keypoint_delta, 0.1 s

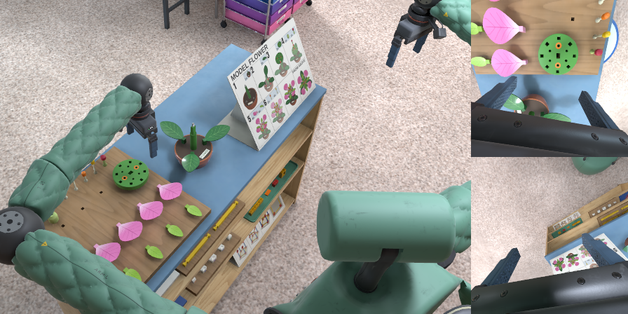R 536 864 1117, 0 100 0, -80 0 -60, 110. L -225 1108 962, -3 100 -2, -67 0 75, 110. Camera 1293, 4 77 64, 100 -5 0

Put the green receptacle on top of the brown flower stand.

R499500500501499499501499499 L458536472496500501512500504
